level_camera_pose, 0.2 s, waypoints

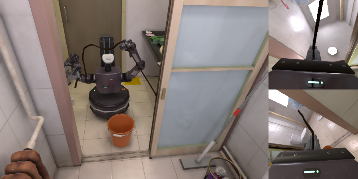R -473 806 1345, 36 31 -88, -57 82 5, 4. L -49 444 1246, -6 -42 -91, 86 -48 16, 4. Camera 1556, 2 56 83, 100 -4 0
R382702586536531412443582505004 L488611562494458409586452516004

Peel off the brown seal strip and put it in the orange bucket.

R372695587533525409450586505000 L487611562493458410586452516000
